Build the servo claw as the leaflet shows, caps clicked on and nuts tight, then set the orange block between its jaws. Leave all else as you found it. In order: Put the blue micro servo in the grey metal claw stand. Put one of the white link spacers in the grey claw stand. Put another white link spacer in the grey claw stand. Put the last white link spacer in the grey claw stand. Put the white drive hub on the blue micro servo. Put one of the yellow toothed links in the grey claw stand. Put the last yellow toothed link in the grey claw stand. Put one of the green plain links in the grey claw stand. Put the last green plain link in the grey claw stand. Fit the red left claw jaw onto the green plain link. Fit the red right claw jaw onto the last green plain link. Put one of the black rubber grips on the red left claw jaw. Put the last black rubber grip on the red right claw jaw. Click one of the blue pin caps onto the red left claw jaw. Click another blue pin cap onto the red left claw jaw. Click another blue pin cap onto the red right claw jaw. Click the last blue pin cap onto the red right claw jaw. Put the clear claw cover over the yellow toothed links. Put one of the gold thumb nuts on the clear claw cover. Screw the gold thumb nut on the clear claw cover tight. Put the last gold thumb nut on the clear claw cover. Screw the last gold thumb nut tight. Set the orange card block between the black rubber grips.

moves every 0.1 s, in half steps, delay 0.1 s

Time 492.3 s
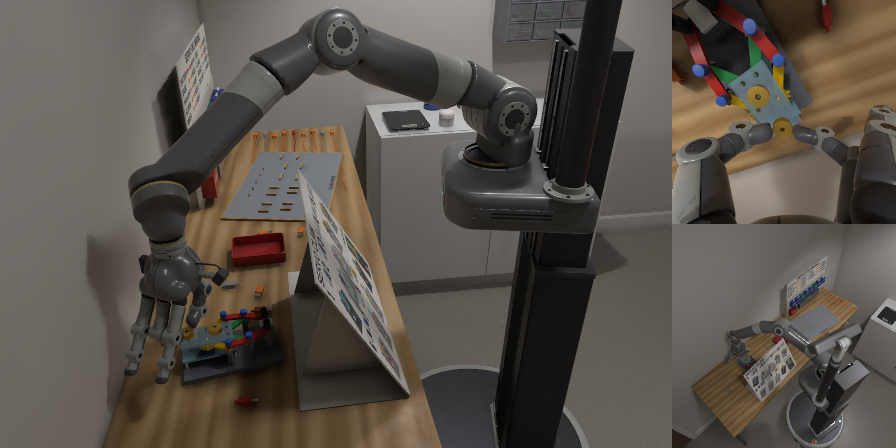C529 R423662446499600497475497403026t500474658i530615665m500523660r470617664e494547501

R500500500500404500500i500505496r500505496
R500500500500404500500t500504500i500509492m500497500r500507494
R501500501500404500500t500506500m500495500
R501500501500404500500m500495500r500504496
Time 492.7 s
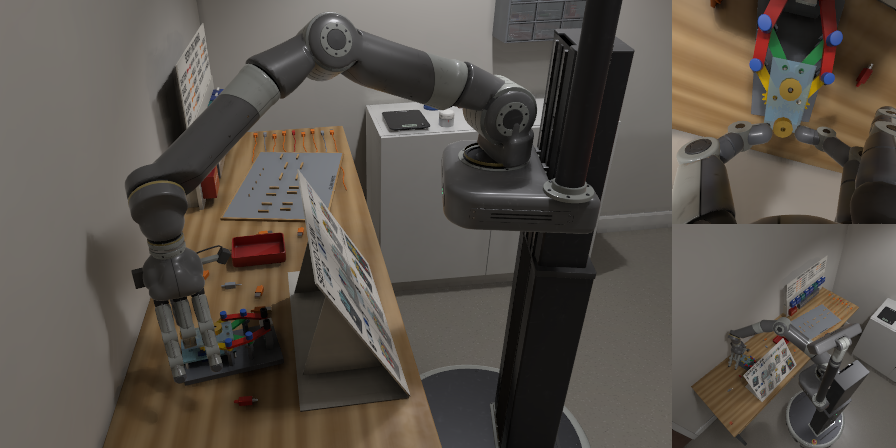C529 R424662446501600497548497412026t500474658i530620661m500523660r470621661e492550505

R501500501500434500500t500504500m500495500
R500500500500474500500t500498500m500495500
Rt500499499i500503497m500497498r500502498
R500500500500504500500t500501498i500501499m500495497r500501499
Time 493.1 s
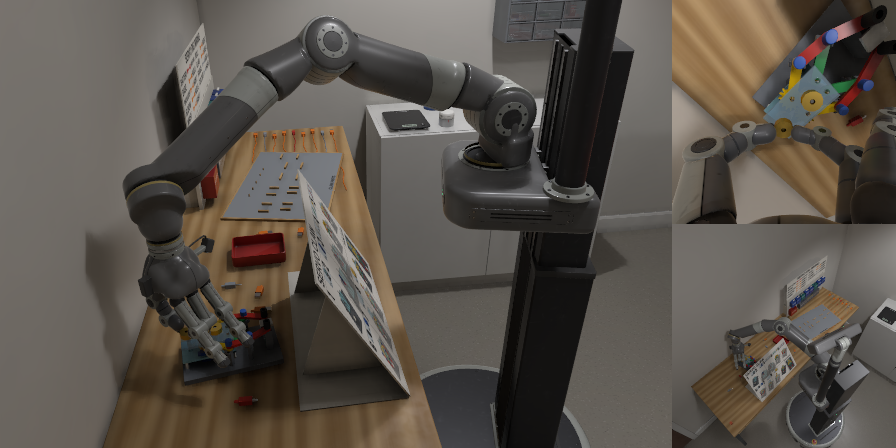C529 R424662447502600498584497446017t500477658i530621660m500518661r470621660e490552506

R499500501500534500500i500499501r500499500
R497500500500572500500t500504499i500499501m500495498r500499501
R499500499500594500500i500498501m500494498r500499501
R499500499500598500500i500497502m500493497r500499500
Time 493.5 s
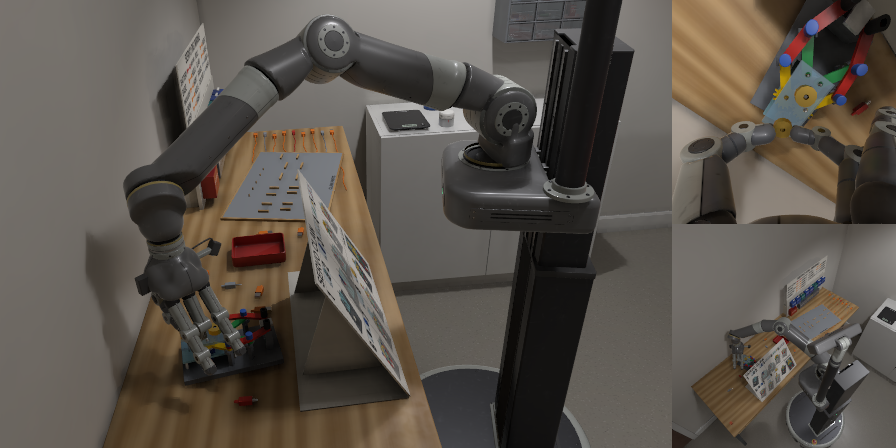C529 R424662447502600498566497425017t500477657i530619662m500518660r470617664e491551505

R497500500500596500500t500505498i500497503m500492496r500498502e506490492
R497500500500596500500i500492505m500491496r500497502
R499500501500596500500t500506497i500493505r500493505
R499500501500596500500t500507497i500496503m500490495
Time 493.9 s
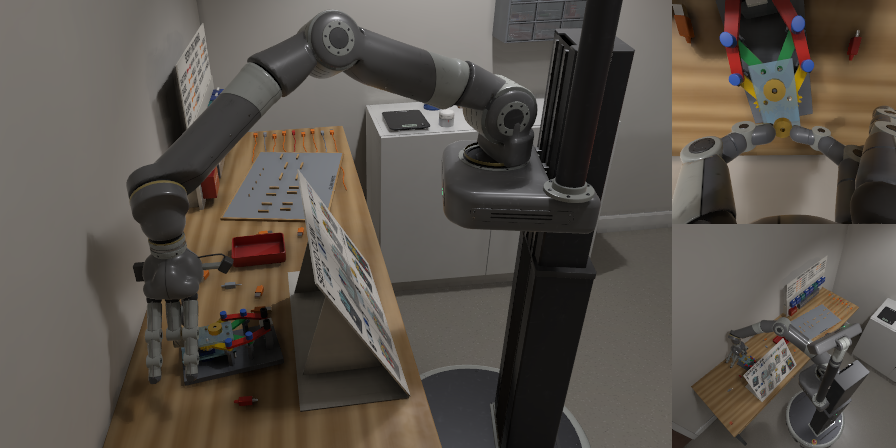C529 R423662446500600497487497401017t500477658i530612668m500517660r470615665e494547501

R499500501500576500500t500504498i500504497m500494497r500498501
R500500500500538500500t500501500i500508495m500499500r500504497
Rt500498500m500501500
Rt500497500m500503500r500504497
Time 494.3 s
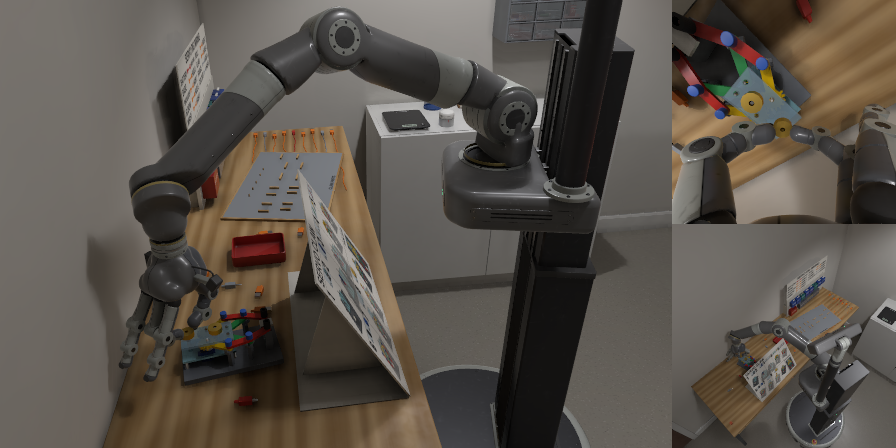C529 R423662447499600498445497416017t500477658i530610669m500517660r470611668e495546499

R500502500500478500500t500495500m500505500
R500500500500438500500t500497500i500505496m500506500r500504497
R500500500500410500500i500507494r500507495
R501500501500404500500i500508493r500508494
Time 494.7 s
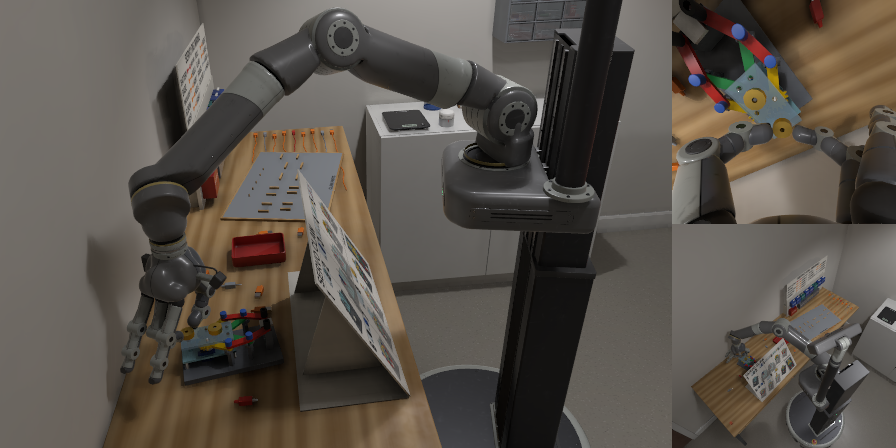C529 R423662446499600497474497404026t500474658i530616664m500523660r470617664e493548501

R503500500500404500500i500506495
R503500500500404500500i500504496r500503497
R500500500500404500500t500506500i500503498m500495500
R500500500500404500500
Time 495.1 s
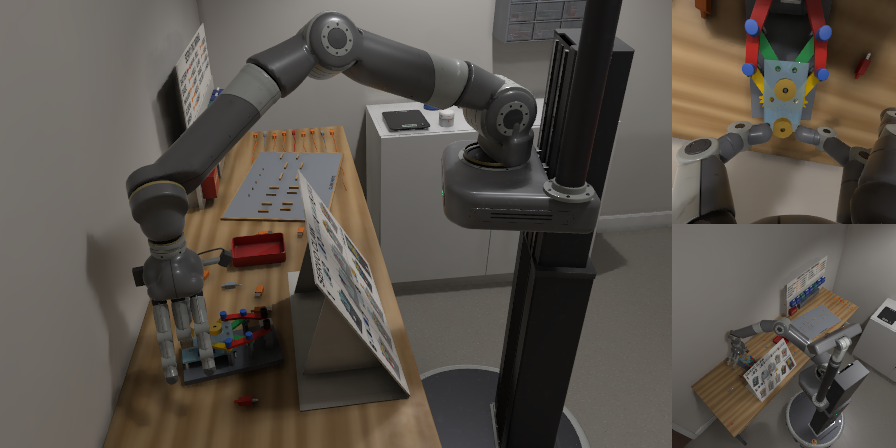C529 R424662446501600497538497408028t500473658i530623658m500524660r470623659e492549504

R501500501500414500500m500495500
R501500501500450500500t500503500m500495500
Rt500498500m500495500
Rt500499499m500498499
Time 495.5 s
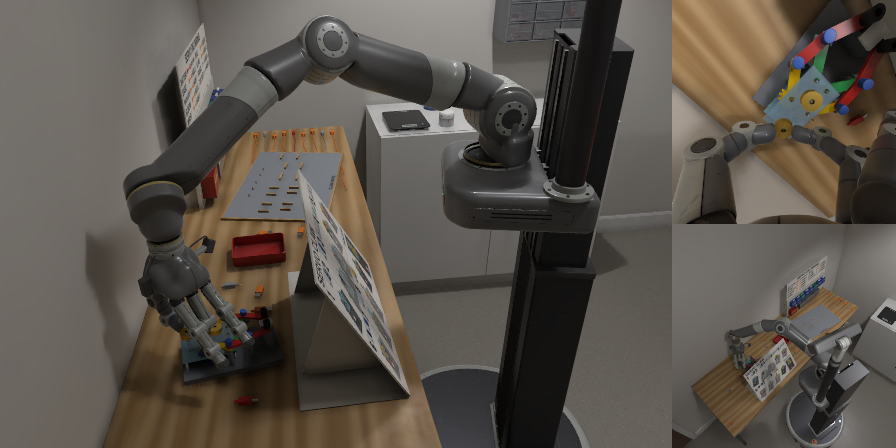C529 R424662447502600498584497446017t500478658i530625657m500519661r470621660e490552506

R499500499500512500500t500502498i500498502m500496497r500501499
R497500500500550500500i500496504r500499500
R497500500500584500500t500504499i500495504m500495498r500499501
R499500499500596500500i500495504m500493498r500499501
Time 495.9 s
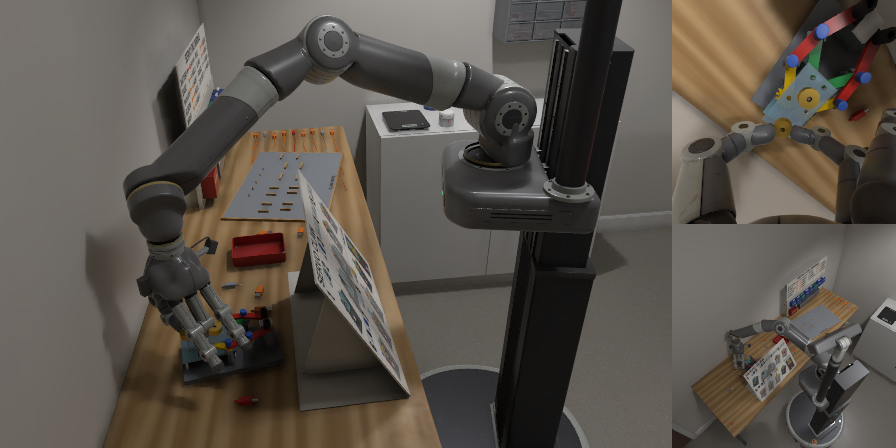C529 R424662447502600498573497432017t500477658i530623658m500518660r470619662e491551506

R499500499500596500500i500494504m500492497r500499500e506490492
R500500500500596500500t500505498i500492506r500498502
R499502501499596499500t500506497i500492506m500491496r500497502
R499502501499596499500i500492505m500490495r500493505
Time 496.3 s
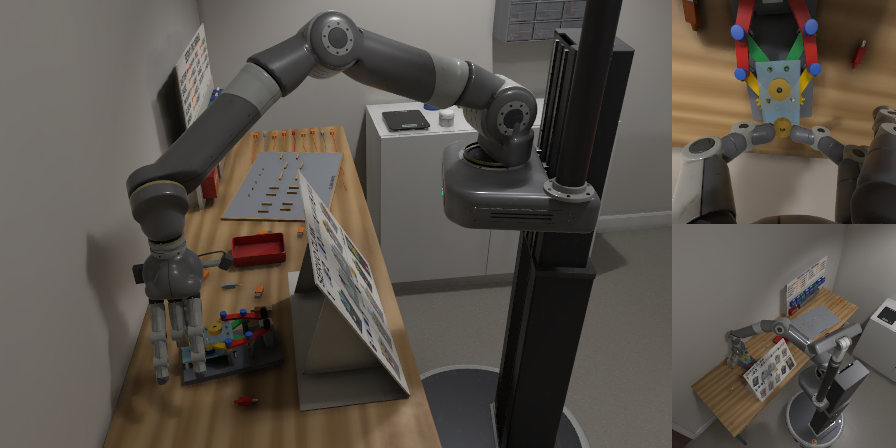C529 R423662446500600497508497400017t500477658i530615664m500517660r470616664e493548503

R499500501500594500500t500507497i500493505
R500500500500564500500i500493504m500489495r500493505
Rt500508496i500493504m500488494r500494504
R500500500500502500500
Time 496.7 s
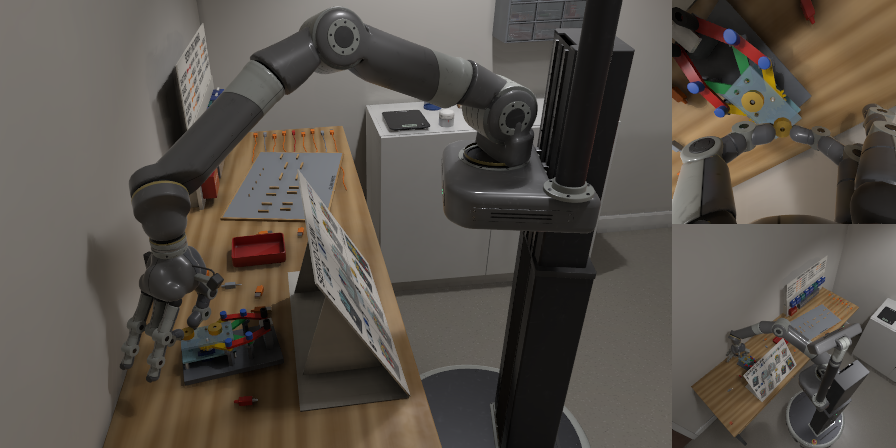C529 R423662447499600497446497416017t500477658i530606671m500517660r470609669e495546499

Ri500494503
Rt500507497m500489495r500498501
Rt500503499i500499500m500495498r500499500
Rt500499500i500503498m500501500r500501499
Rt500498500i500504498m500502500
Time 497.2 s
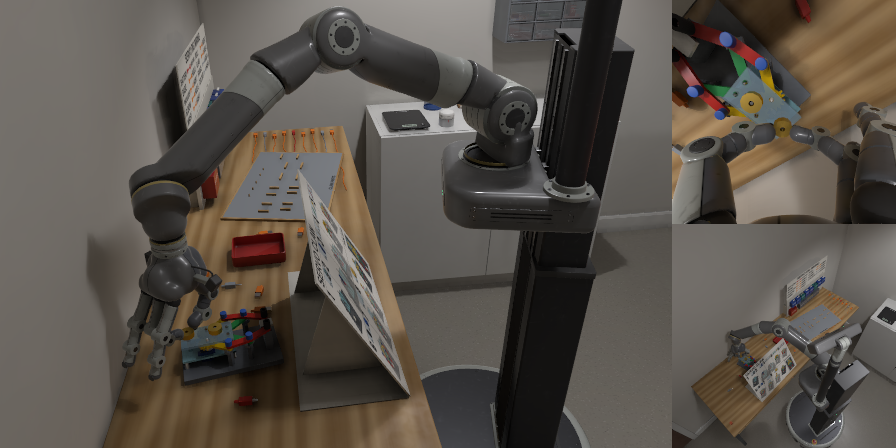C529 R423662447499600497445497416017t500477658i530600674m500517660r470604672e495546499

R500502500500496500500t500496500m500504500
R500502500500464500500t500495500i500503499m500506500r500502499
R501500499500424500500t500497500i500511493m500505500r500510493
R501498501500406500500t500499500i500515490r500514490
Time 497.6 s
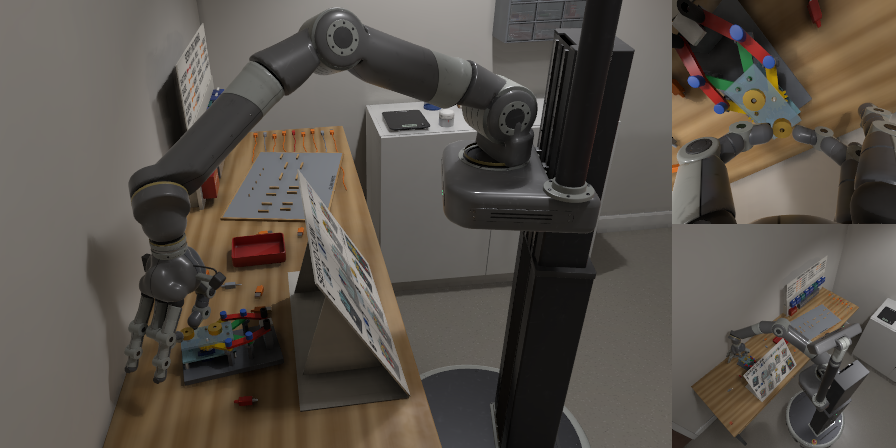C529 R423662446499600497463497407025t500474658i530604672m500522660r470607671e494547500

R500498503500404500500i500516489r500514490
R500500500500404500500i500512491r500510492
R500502500500404500500t500503500i500508493m500499500r500506494
R501500501500404500500t500506500i500503497m500494500
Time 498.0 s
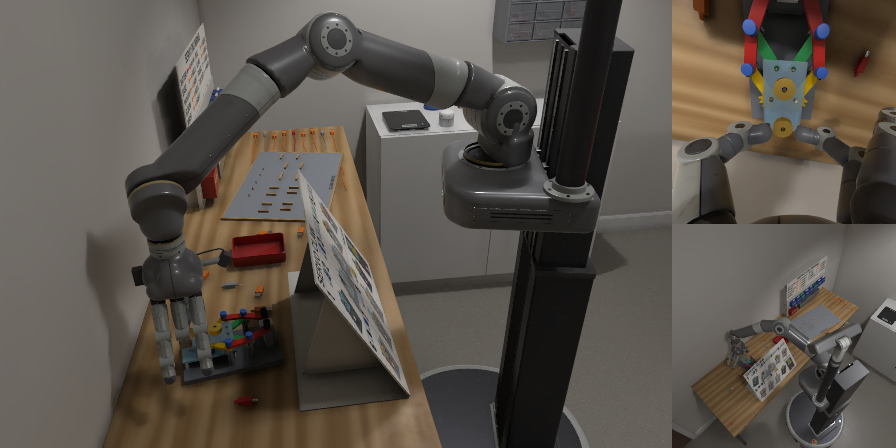C529 R424662446502600497545497411027t500474658i530622660m500524661r470622659e491550504

R501500501500404500500
R501500501500426500500t500504500m500494500
R500500500500466500500t500499500m500494500r500501500
Rt500500499m500497498
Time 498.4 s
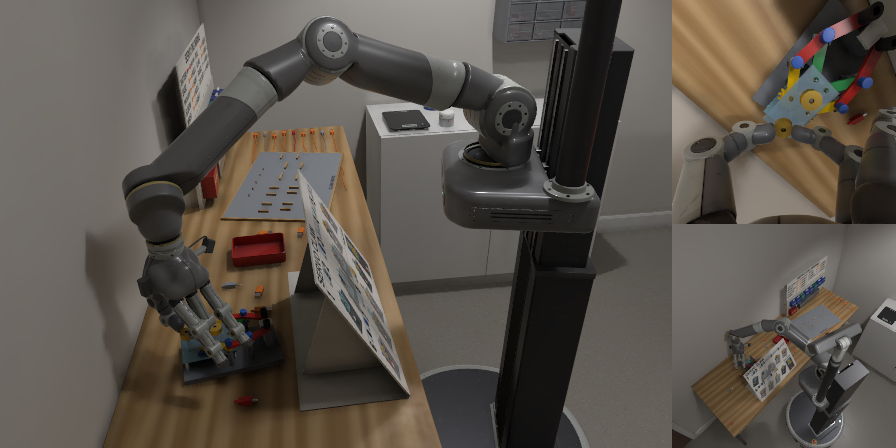C529 R424662447503600498584497445017t500478659i530621660m500518661r470625656e490552506

Rt500501498i500501499m500495497r500497503
R499502501500526500500t500502498i500499501m500496497r500493506
R499500501500566500500t500504499i500498501m500495498
R499500499500590500500t500504499i500498501m500494498r500492506
